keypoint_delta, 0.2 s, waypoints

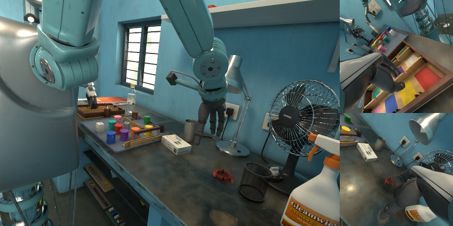R 127 171 452, 0 100 0, 60 0 80, 96, tips 15 -12 123, 21 106 124, 4 106 125. L -501 337 1171, 6 100 0, -70 4 71, 26, tips 15 -26 124, 21 -67 125, 4 -68 125. Base. Camera 376, 3 25 97, 99 -13 0

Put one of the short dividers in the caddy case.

L500496500498500503504500497t500500500i501500500m500500500 B500500500
